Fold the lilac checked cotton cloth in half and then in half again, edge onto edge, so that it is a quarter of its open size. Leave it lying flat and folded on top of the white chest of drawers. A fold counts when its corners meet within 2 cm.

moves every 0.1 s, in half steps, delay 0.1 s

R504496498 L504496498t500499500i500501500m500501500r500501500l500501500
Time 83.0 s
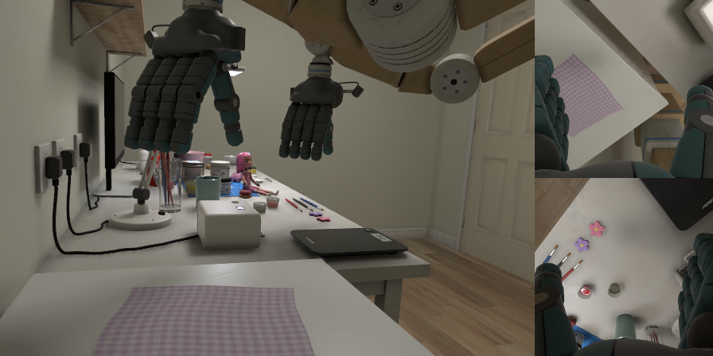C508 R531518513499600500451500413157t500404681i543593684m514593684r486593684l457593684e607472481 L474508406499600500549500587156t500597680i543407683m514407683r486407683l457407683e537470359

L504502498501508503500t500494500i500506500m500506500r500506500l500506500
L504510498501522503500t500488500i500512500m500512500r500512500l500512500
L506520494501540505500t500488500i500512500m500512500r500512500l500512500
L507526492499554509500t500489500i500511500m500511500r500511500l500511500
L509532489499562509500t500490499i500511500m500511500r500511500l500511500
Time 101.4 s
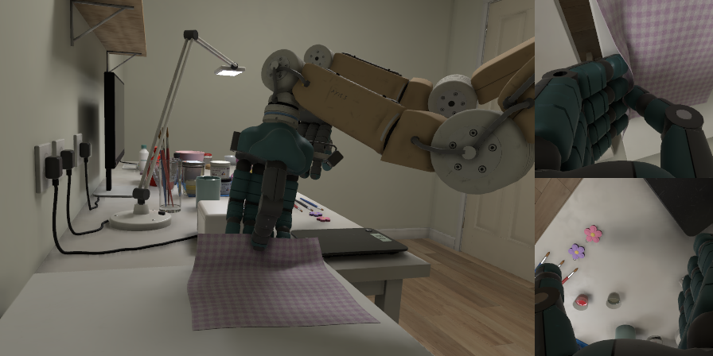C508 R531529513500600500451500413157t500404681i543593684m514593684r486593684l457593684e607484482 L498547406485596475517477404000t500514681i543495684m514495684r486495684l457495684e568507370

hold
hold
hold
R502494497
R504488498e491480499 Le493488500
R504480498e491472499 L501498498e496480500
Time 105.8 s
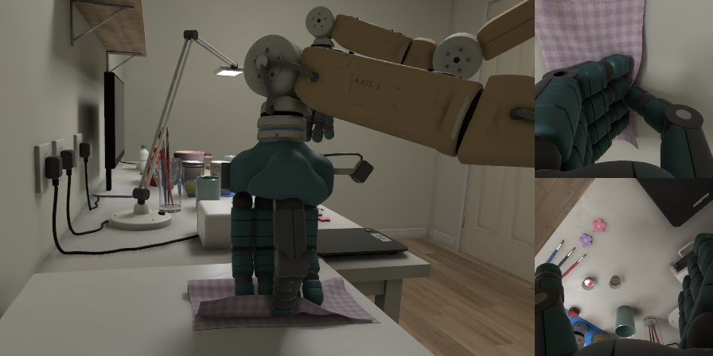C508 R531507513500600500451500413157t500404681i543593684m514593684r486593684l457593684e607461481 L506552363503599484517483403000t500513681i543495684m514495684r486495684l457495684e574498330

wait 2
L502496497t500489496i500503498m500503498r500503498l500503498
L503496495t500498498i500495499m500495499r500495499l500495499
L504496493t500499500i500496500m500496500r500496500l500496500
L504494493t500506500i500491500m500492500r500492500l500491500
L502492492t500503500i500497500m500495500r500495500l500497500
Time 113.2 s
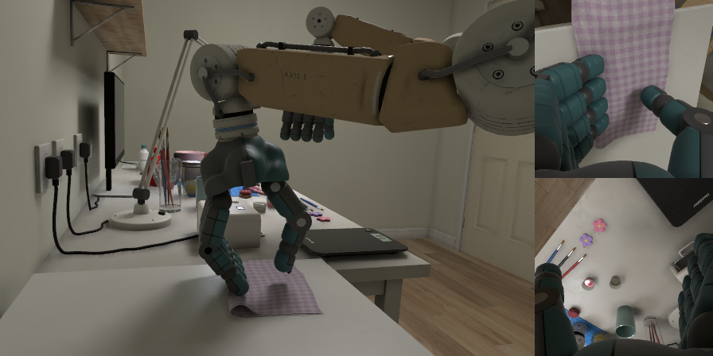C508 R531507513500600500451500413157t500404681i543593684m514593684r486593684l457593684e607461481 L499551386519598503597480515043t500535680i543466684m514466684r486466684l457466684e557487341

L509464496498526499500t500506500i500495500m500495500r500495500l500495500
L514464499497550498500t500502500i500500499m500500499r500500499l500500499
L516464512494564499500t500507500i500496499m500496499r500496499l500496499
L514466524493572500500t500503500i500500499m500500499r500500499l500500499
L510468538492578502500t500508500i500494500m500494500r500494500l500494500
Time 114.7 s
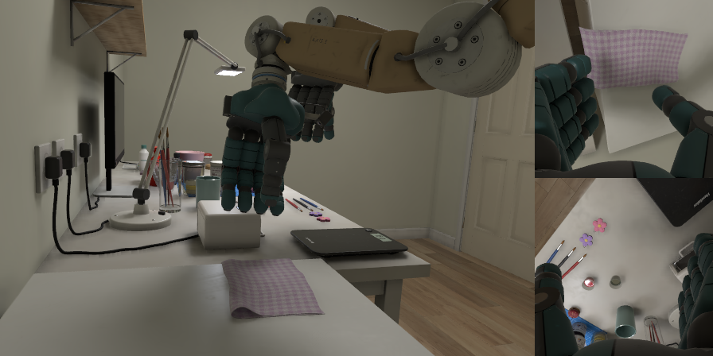C508 R531507513500600500451500413157t500404681i543593684m514593684r486593684l457593684e607461481 L498530407496593464524465409075t500552680i543450684m514450684r486450684l457450684e561477373

L501492503496506500500
L501496494
hold
hold
R502506497e488496500 L502506497e489498503
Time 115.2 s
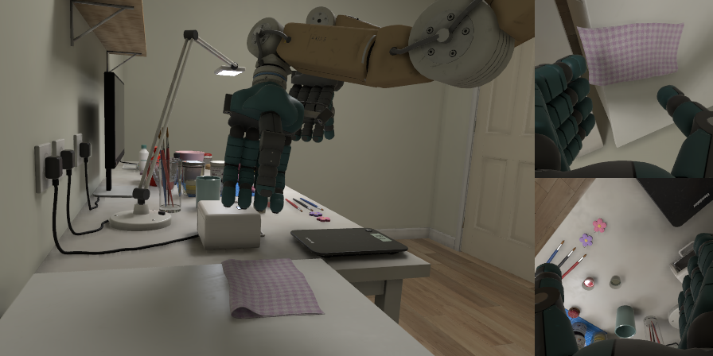C508 R531507513500600500451500413157t500404681i543593684m514593684r486593684l457593684e607461481 L497529409494592460519462409085t500557680i543446684m514446684r486446684l457446684e561474377

R502522497e488512500 L502522497e489512503
R504538498e491526499 L502538497e489526503
R502546497e491532499 L502548497e491532504
R502550497e491534499 L502550497e491532504
R502544497e491532499 L502544497e491532504
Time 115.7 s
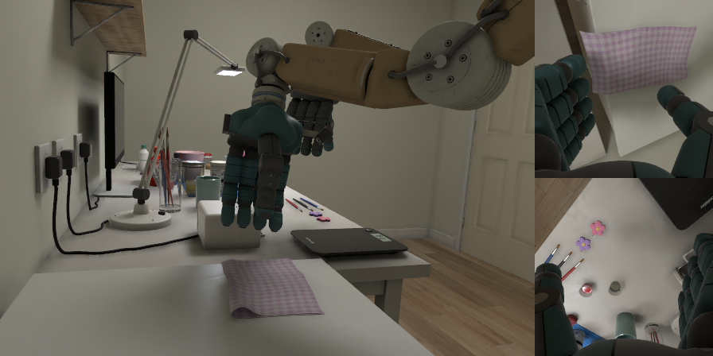C508 R531517513500600500451500413157t500404681i543593684m514593684r486593684l457593684e607469481 L497539409495592460519462410086t500557680i543446684m514446684r486446684l457446684e561482377

R505538496e490530501 L502536497e490532506
R505534496e490530501 L504534498e488530505
R502528497e489526503 L502530497e488530505
R501516498e486518504 L501518498e488524505
Le488504505
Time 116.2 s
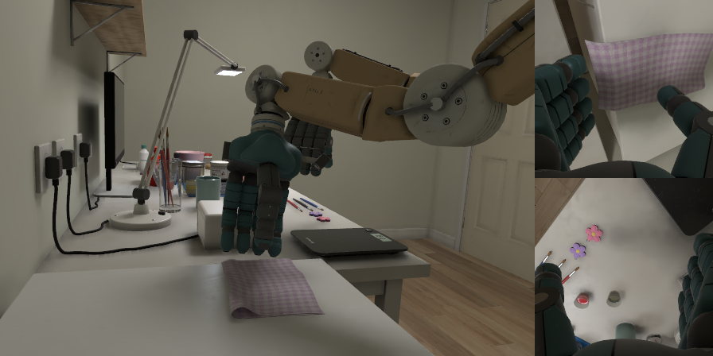C508 R532528513500600500451500413157t500404681i543593684m514593684r486593684l457593684e607481481 L497550409494592460519462409086t500557680i543446684m514446684r486446684l457446684e561494377

R502494497
hold
hold
hold
R502498497 L503506499492500498500
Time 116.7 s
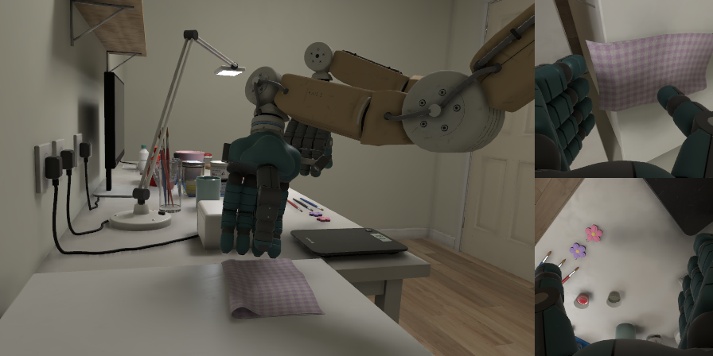C508 R532528513500600500451500413157t500404681i543593684m514593684r486593684l457593684e607483482 L497550409494592460519462409086t500557680i543446684m514446684r486446684l457446684e561496377

L502514501483500497500
L504520500483500497500
L506522497489500498500
L509524484496500500500
L510522474
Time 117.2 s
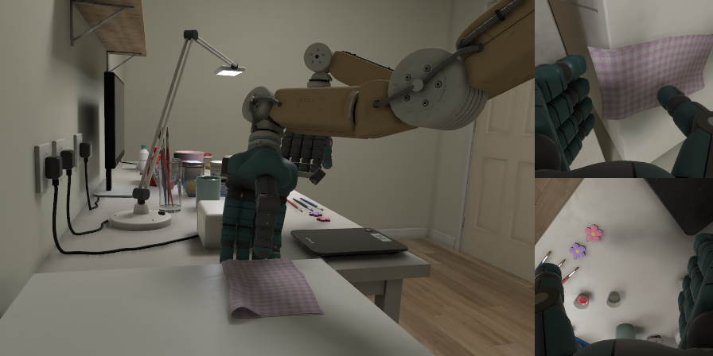C508 R531528513500600500451500413157t500404681i543593684m514593684r486593684l457593684e607483482 L497555409497586449518451415086t500557680i543446684m514446684r486446684l457446684e558488382

L509514473
L506502478t500498500i500502500m500502500r500502500l500502500
L504496489500500500500t500496500
L504496498t500498500
L502494501
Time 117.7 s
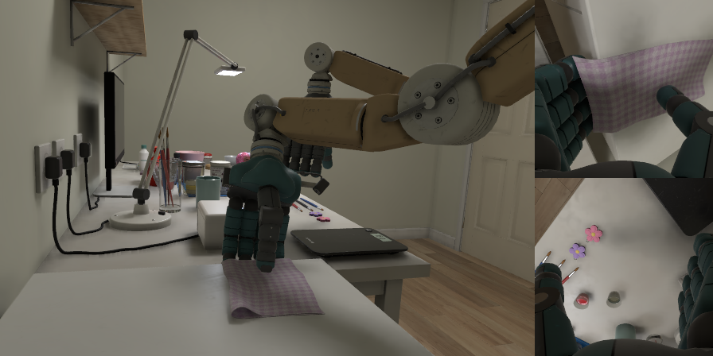C508 R532528513500600500451500413157t500404681i543593684m514593684r486593684l457593684e607483482 L498558405497586450518451415083t500556680i543447684m514447684r486447684l457447684e560493379

L503492502t500491500i500504500m500504500r500504500l500504500
L503492502t500498500i500502500m500502500r500502500l500502500
L502492501t500495500i500505500m500505500r500505500l500505500
L502492501t500495500i500505500m500505500r500505500l500505500
L502492501i500507500m500507500r500507500l500507500
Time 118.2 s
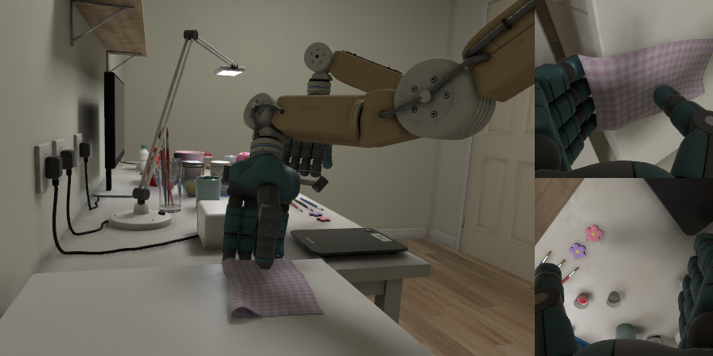C508 R532528513500600500451500413157t500404681i543593684m514593684r486593684l457593684e607483482 L498557406497586449518451415075t500552681i543451684m514451684r486451684l457451684e559492380

L502492501t500495500
L502492501t500495500i500505500m500505500r500505500l500505500
L502494501t500495500i500505500m500505500r500505500l500505500
L502494501t500495500i500505500m500505500r500505500l500505500
L502492501t500495500i500505500m500505500r500505500l500505500
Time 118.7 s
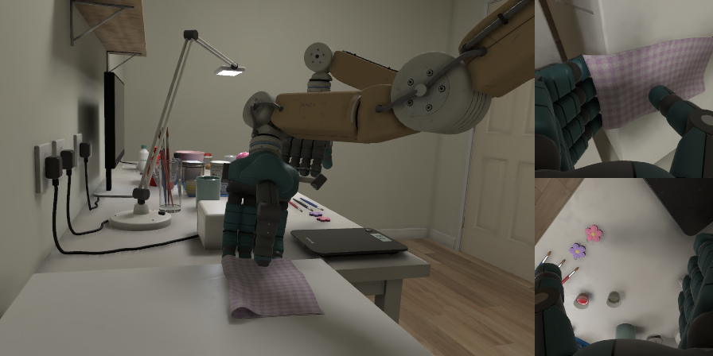C508 R532528513500600500451500413157t500404681i543593684m514593684r486593684l457593684e607483482 L498557408497586449518451415063t500546681i543457684m514457684r486457684l457457684e558490382

L502492501t500495500i500505500m500505500r500505500l500505500
L503492502t500495500i500505500m500505500r500505500l500505500
L504492500t500492500i500505500m500505500r500505500l500505500
L503492499t500494500i500506500m500506500r500506500l500506500
L502492501t500492500i500506500m500506500r500506500l500506500
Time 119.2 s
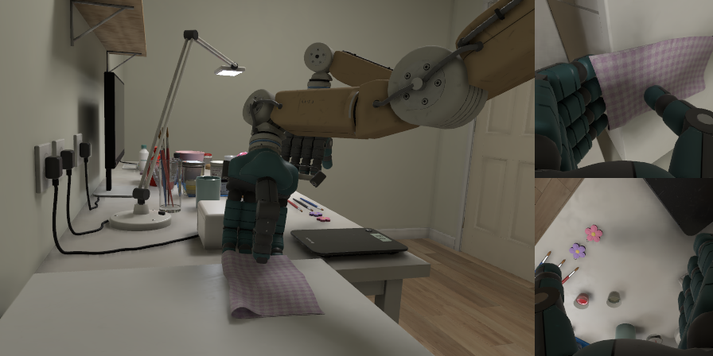C508 R532528513500600500451500413157t500404681i543593684m514593684r486593684l457593684e607483482 L498555409497586449518451415048t500539681i543465684m514465684r486465684l457465684e558488383

L502492501i500505500m500505500r500505500l500505500
L503492499t500494500i500505500m500505500r500505500l500505500
L503492499t500494500i500505500m500505500r500505500l500505500
L503492499t500494500i500505500m500505500r500505500l500505500
L503494499t500494500i500505500m500505500r500505500l500505500
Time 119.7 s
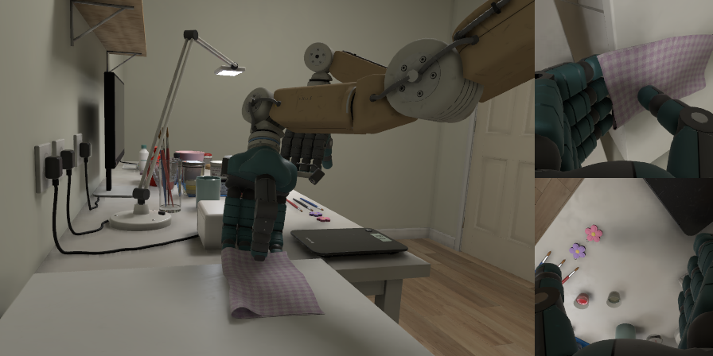C508 R532528513500600500451500413157t500404681i543593684m514593684r486593684l457593684e607483482 L497555411497586449518451415032t500531681i543473684m514473684r486473684l457473684e557485384

L503494499t500494500i500505500m500505500r500505500l500505500
L504492500t500494500i500505500m500505500r500505500l500505500
L504492500t500494500i500505500m500505500r500505500l500505500
L504494500t500494500i500505500m500505500r500505500l500505500
L503494499t500494500i500505500m500505500r500505500l500505500
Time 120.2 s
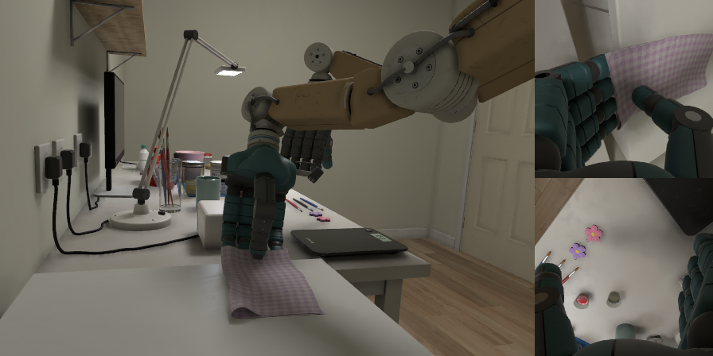C508 R532528513500600500451500413157t500404681i543593684m514593684r486593684l457593684e607483482 L497554413497586449518451415017t500523681i543480684m514480684r486480684l457480684e556483386

Lt500496499i500501500m500501500r500501500l500501500
Lt500490497i500504499m500504499r500504499l500504499
Lt500497500i500502500m500502500r500502500l500502500
Lt500496500i500505500m500505500r500505500l500505500
Lt500497501i500504500m500504500r500504500l500504500
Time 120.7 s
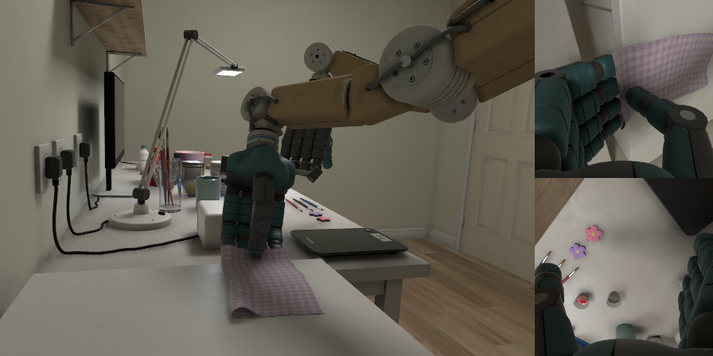C508 R532528513500600500451500413157t500404681i543593684m514593684r486593684l457593684e607483482 L496554413497586449518451415005t500516679i543485683m514485683r486485683l457485683e555481387

Lt500496500i500505500m500505500r500505500l500505500
Lt500496500i500505500m500505500r500505500l500505500
Lt500495500i500505500m500505500r500505500l500505500
Li500505500m500505500r500505500l500505500
Lt500495500i500505500m500505500r500505500l500505500
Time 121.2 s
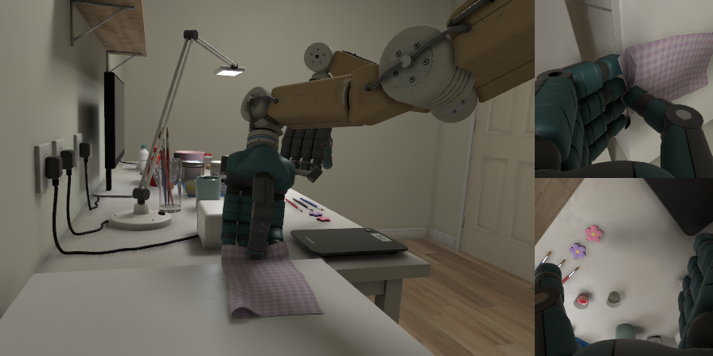C508 R532528513500600500451500413157t500404681i543593684m514593684r486593684l457593684e607483482 L496554413497586449518451415000t500513681i543491684m514491684r486491684l457491684e555481387

Lt500493497i500503499m500503499r500503499l500503499
Lt500482491i500508496m500508496r500508496l500508496
Lt500473485i500512494m500512494r500512494l500512494
L507494492t500472485i500513494m500513494r500513494l500513494
L508494491
L507494488
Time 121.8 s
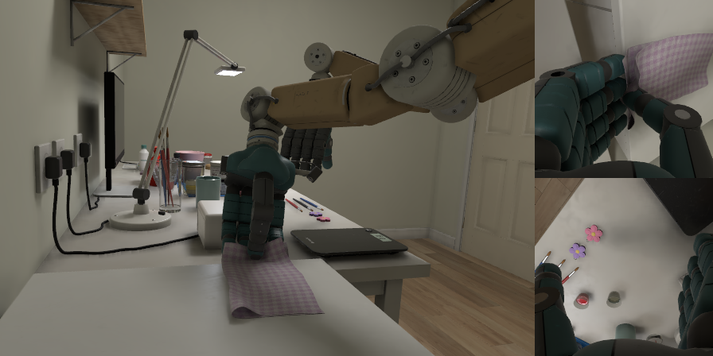C508 R532528513500600500451500413157t500404681i543593684m514593684r486593684l457593684e607483482 L496554413497586449518451415000t500512680i543493684m514493684r486493684l457494684e555481387

Lt500475487i500511495m500511495r500511495l500511495
Lt500478489i500510496m500510496r500510496l500510496
Lt500481491i500508497m500508497r500508497l500508497
Lt500484493i500507497m500507497r500507497l500507497
L505490491505502503500t500487495i500505498m500506498r500506498l500505498
L505482491512502507500t500491496i500504498m500504498r500504498l500504498
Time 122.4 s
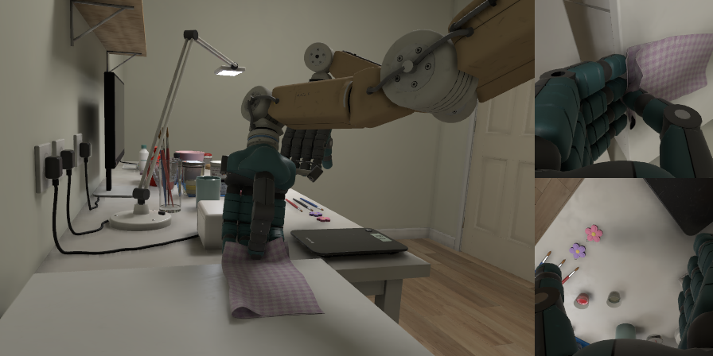C508 R532528513500600500451500413157t500404681i543593684m514593684r486593684l457593684e607483482 L497554413497587450519451415000t500512680i543493684m514493684r486493684l457493684e556483386

L506478490516502509500t500492497i500504499m500504499r500504499l500504499
L506474485522504510500t500491496
L506474478526506510500t500490496i500504498l500504498
L505476471526504508500t500489496i500505498m500505498r500505498l500505498
L504482472520504505500
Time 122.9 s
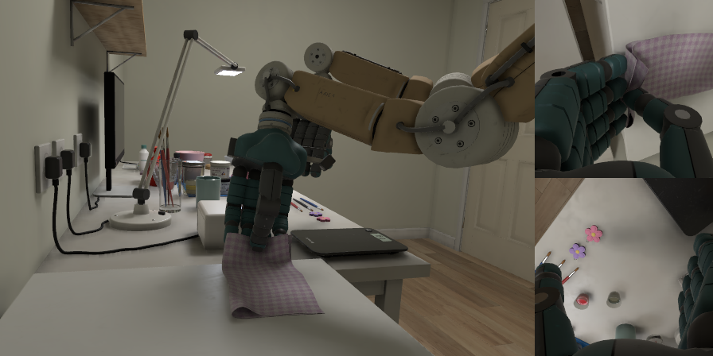C508 R532528513500600500451500413157t500404681i543593684m514593684r486593684l457593684e607483482 L498548410487594468519471406000t500513681i543493684m514493684r486493684l457493684e565500375

L503490483510502503500t500488495
L501496494502500501500t500487494
Lt500486494i500506497m500506497r500506497l500506497
hold
hold
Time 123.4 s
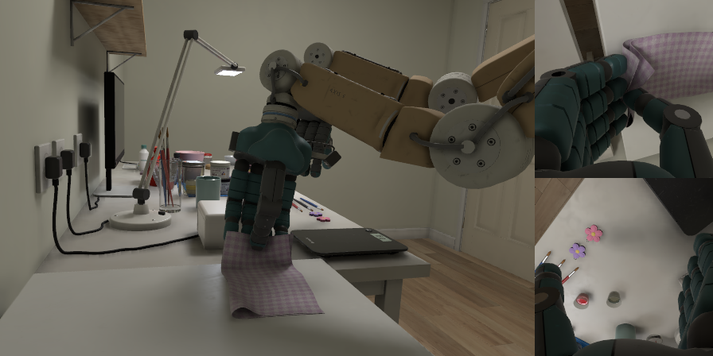C508 R531528513500600500451500413157t500404681i543593684m514593684r486593684l457593684e607483482 L498547407485596475518478404000t500512681i543493684m514493684r486493684l457494684e568505370

hold
hold
L501498498
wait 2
L501496498
R502494497 L501498498
R502488497e491478499 Le493486500
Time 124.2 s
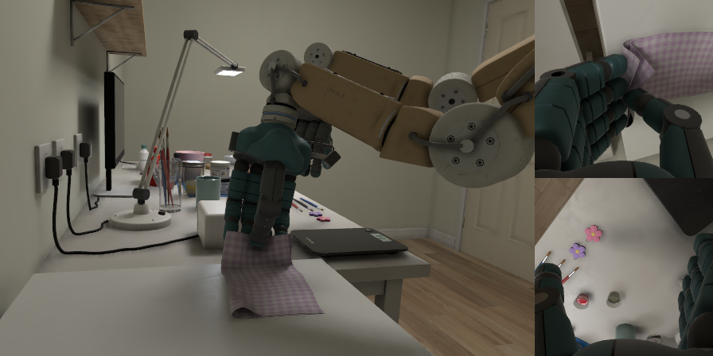C508 R532528513500600500451500413157t500404681i543593684m514593684r486593684l457593684e607483482 L498547407485596475518478404000t500512681i543493684m514493684r486493684l457493684e567505370

R502478497e491470499 Le496478500
R502472497e491462499 Le496470500
R504468498e491456499 L504500498e497466498
R504462498e491452499 Le497462498
R502458497e491448499 Le496460500
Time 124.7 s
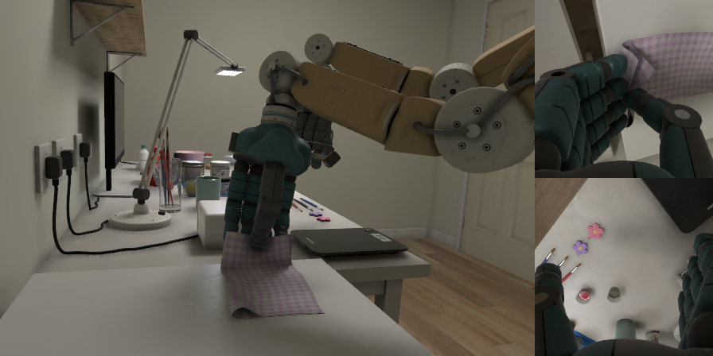C508 R532522513500600500451500413157t500404681i543593684m514593684r486593684l457593684e607477481 L498547407486596475518478404000t500512681i543493684m514493684r486493684l457493684e568500370

R502458497e489446498 Le496458500
R502458497e489446498 Le496456500
R502460497e491448499 L502496497e493456500
R502464497e491452499 Le493460500
R502468497e491458499 Le492464502
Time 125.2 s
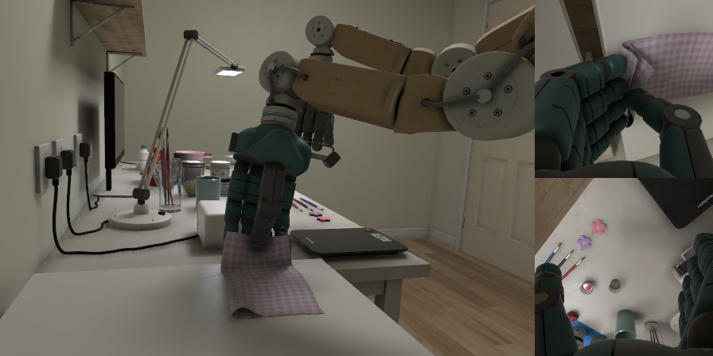C508 R531511513499600500451500413157t500404681i543593684m514593684r486593684l457593684e607467481 L498547407486596475518477404000t500512681i543493684m514493684r486493684l457493684e570491369

R502474497e491464499 L503496499e489470503
R502480497e491472499 L503494499e489476503
Le489484503
hold
hold
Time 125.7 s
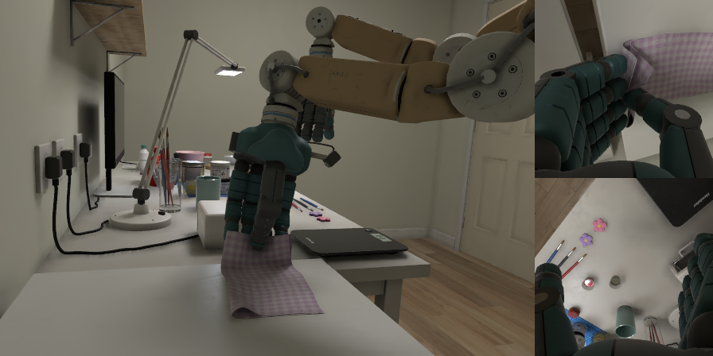C508 R531507513500600500451500413157t500404681i543593684m514593684r486593684l457593684e607461481 L498547408486596475518478404000t500512681i543493684m514493684r486493684l457493684e570486369

hold
L502486485499500495500
R504494498 L503476467497498489500
L505476447498496487500t500485493m500507497r500507497
L507484432501494487500
L510494423503492488500t500482492i500508497m500508497r500508497l500508497
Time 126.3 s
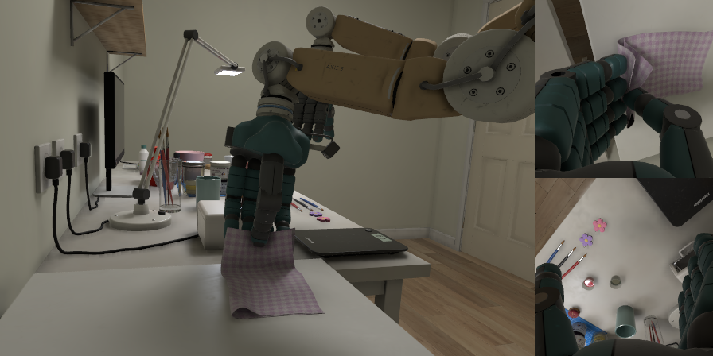C508 R531507513500600500451500413157t500404681i543593684m514593684r486593684l457593684e607461481 L498544402492596473518475405000t500512681i543493684m514493684r486493684l457493684e568486365

L511498421504492489500t500480490i500509496m500509496r500509496l500509496
L512504424508496491500t500477489i500510496m500510496r500510496l500510496
L509506429508498493500t500475487i500511495m500511495r500511495l500511495
L509514436507500495500t500473485i500512494m500512494r500512494l500512494
L509520448506500497500t500475487i500511495m500511495r500511495l500511495
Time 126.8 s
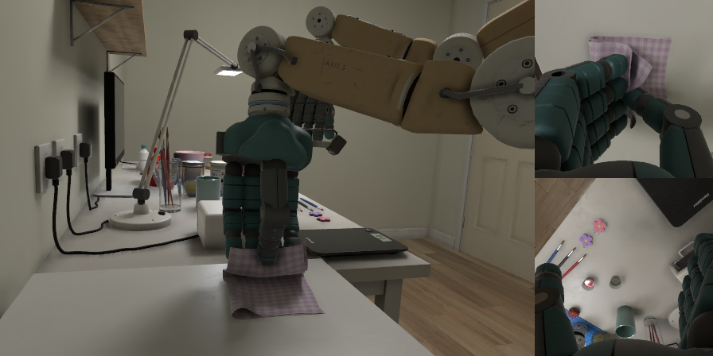C508 R531507513500600500451500413157t500404681i543593684m514593684r486593684l457593684e607461481 L501544382502598479520479404000t500512681i543494684m514494684r486494684l457494684e567492348

L508526463504500498500t500480490i500509496m500509496r500509496l500508496
L505526480503500499500t500485493i500506497m500506497r500506497l500506497
L504516493t500486494i500505498m500506498r500506498l500505498
L501502498
hold
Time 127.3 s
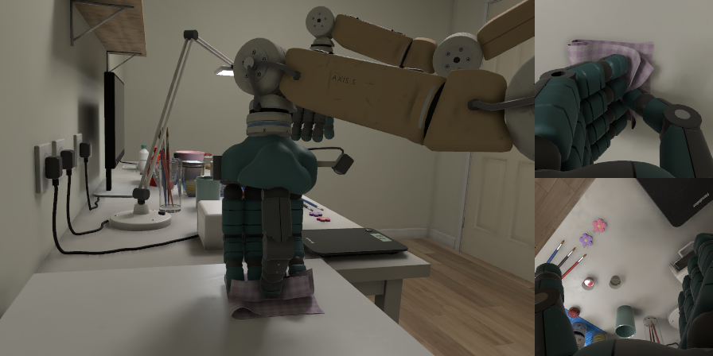C508 R531507513500600500451500413157t500404681i543593684m514593684r486593684l457593684e607461481 L502551373503598483520483404000t500512681i543494684m514494684r486494684l457494684e569495339

hold
hold
hold
L503496502
L502496504
hold
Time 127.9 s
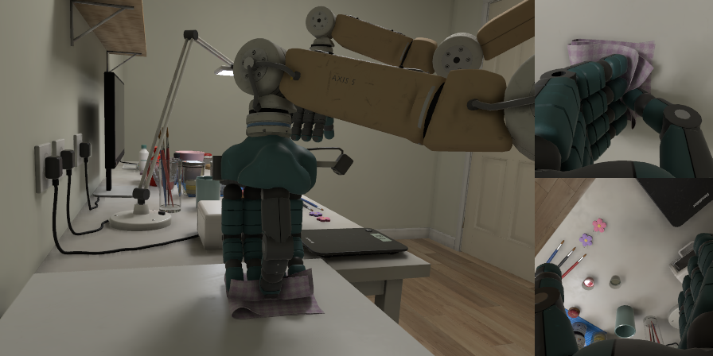C508 R531507513500600500451500413157t500404681i543593684m514593684r486593684l457593684e607461481 L502551373503598483520483404000t500512681i543494684m514494684r486494684l457494684e569495339

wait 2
L504496498t500488495i500504498m500504498r500504498l500504498
L503496495t500493497i500502499m500502499r500502499l500502499
L503496495t500503499i500493499m500493499r500493499l500493499
L503496495t500501500i500497500m500497500r500497500l500497500
L504494493t500507500i500493500m500492500r500492500l500493500
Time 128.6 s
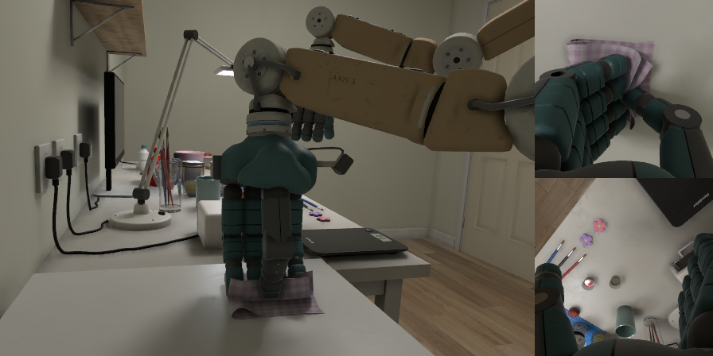C508 R531507513500600500451500413157t500404681i543593684m514593684r486593684l457593684e607461481 L502551373503598483520483404000t500512681i543492684m514492684r486492684l457492684e569495339

L503492490t500504500i500498500m500497500r500497500l500498500
L503492490t500508500i500493500m500493500r500493500l500493500
L505490491t500502500i500498500m500498500r500498500l500498500
L506484490503500499500t500507500i500494500m500494500r500494500l500494500
L507478481504500500500t500502500i500498500m500498500r500498500l500498500
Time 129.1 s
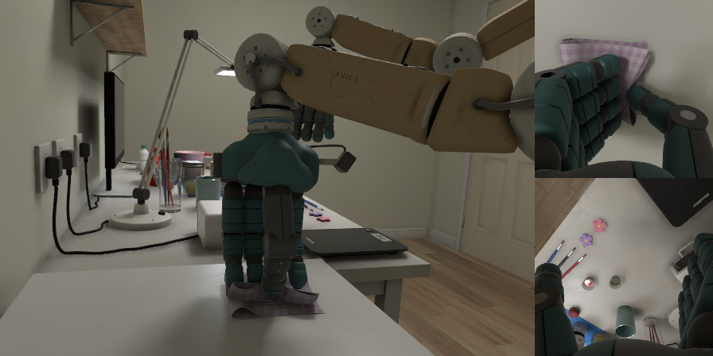C508 R531507513500600500451500413157t500404681i543593684m514593684r486593684l457593684e607461481 L503549371503598483520483404008t500519680i543484684m514484684r486484684l457484684e570495337

L504482456504500500500t500508500i500493500m500493500r500493500l500493500
L504492437t500502500i500498500m500498500r500498500l500498500
L504508449498500499500t500507500i500494500m500494500r500494500l500494500
L503520474496500500500t500502500i500498500m500498500r500498500l500498500
L503522490t500507500i500493500m500493500r500493500l500493500
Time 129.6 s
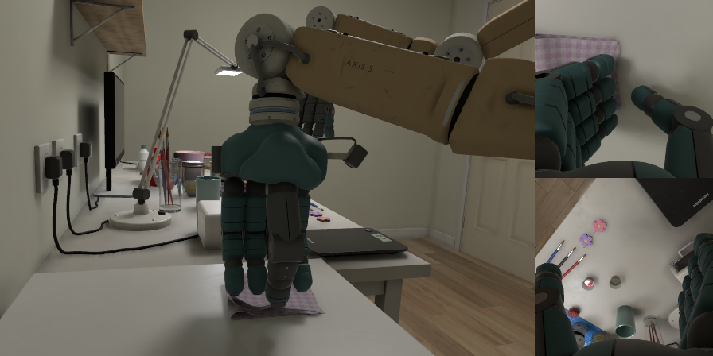C508 R531507513500600500451500413157t500404681i543593684m514593684r486593684l457593684e607461481 L503547360503599485520485403019t500524681i543479684m514479684r486479684l457479684e571496326

L505516496t500511500i500489500m500489500r500489500l500489500
L504506498t500511500
Li500493500m500493500r500493500l500493500
L503500499i500495500m500495500r500495500l500495500
Li500496500m500496500r500496500l500496500
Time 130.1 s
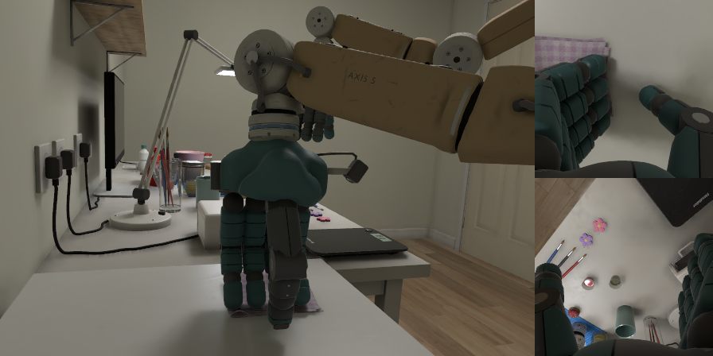C508 R531507513500600500451500413157t500404681i543593684m514593684r486593684l457593684e607461481 L504551359503599484520484403041t500535681i543468684m514468684r486468684l457468684e572496326

L503498499i500496500m500496500r500496500
L503480499500498500500l500497500
L502462501502498501500
L504444509507498511500i500500501m500500501r500501500l500501500
L507436520513496521500i500501500m500501500
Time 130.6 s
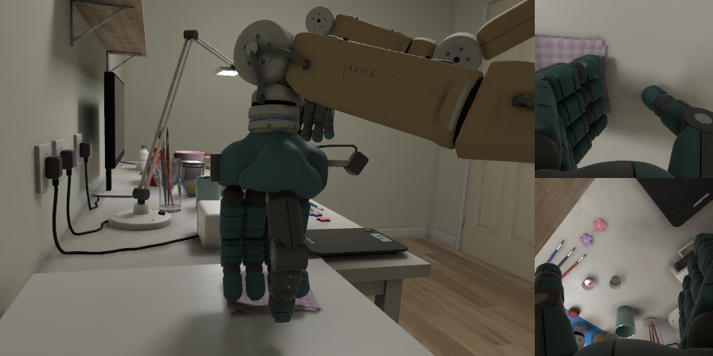C508 R531507513500600500451500413157t500404681i543593684m514593684r486593684l457593684e607461481 L503548359503599485520485403047t500537681i543464683m514464683r486464683l457464683e571496325

L507440536510496522500i500502500m500502500
L502446557504496516500
L498452584501496510500
L495456608500496507500
L496462631499496506500
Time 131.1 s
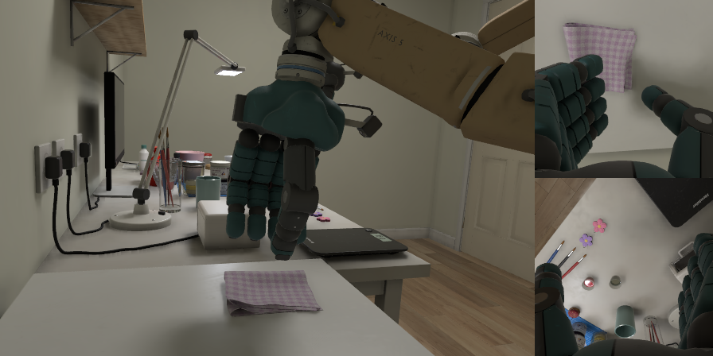C508 R532507513500600500451500413157t500404681i543593684m514593684r486593684l457593684e607461481 L503533372487599492525496403046t500537681i543465684m514465684r486465684l457465684e575498332

L498468635500496504500
L500480588
L502492529
hold
R502494492 L502498492
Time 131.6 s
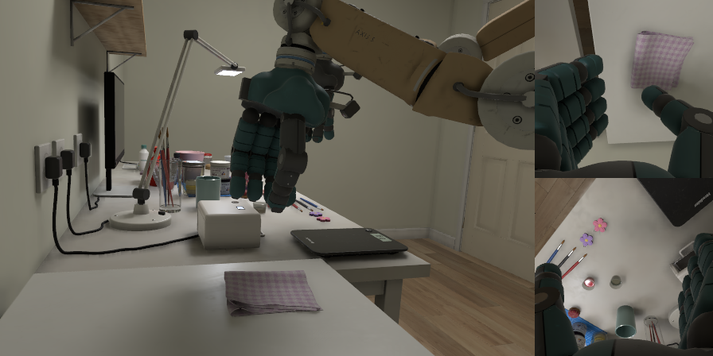C508 R531507513500600500451500413157t500404681i543593684m514593684r486593684l457593684e607461481 L502527398485598491528495404046t500537681i543465684m514465684r486465684l457465684e573493356

hold
hold
L499498497
hold
hold
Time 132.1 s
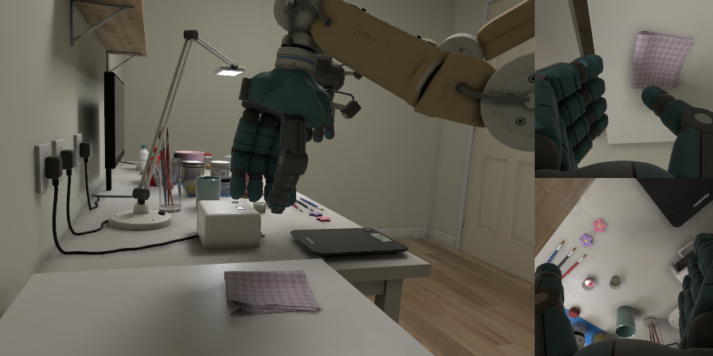C508 R532507513500600500451500413157t500404681i543593684m514593684r486593684l457593684e607461481 L502527397485598492528496404046t500537681i543465684m514465684r486465684l457465684e573493356

R504496498 L502498497
hold
hold
hold
hold
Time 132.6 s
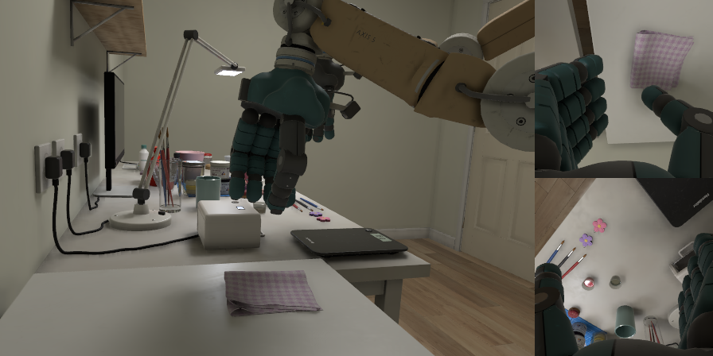C508 R532507513500600500451500413157t500404681i543593684m514593684r486593684l457593684e607461481 L502528397485598492528496404046t500537681i543465684m514465684r486465684l457465684e573493356

hold
hold
hold
hold
hold
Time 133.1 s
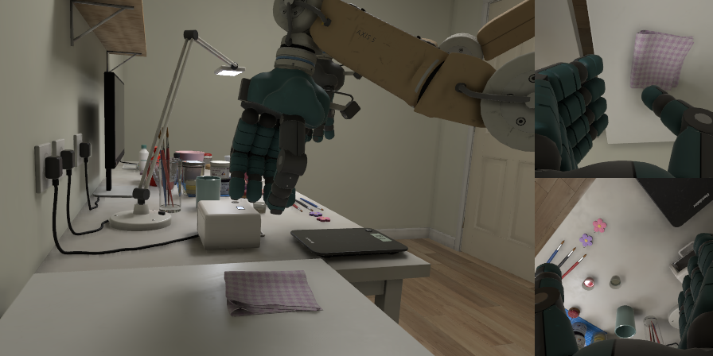C508 R532507513500600500451500413157t500404681i543593684m514593684r486593684l457593684e607461481 L502528397485598492528496404046t500537681i543465684m514465684r486465684l457465684e573493356

done
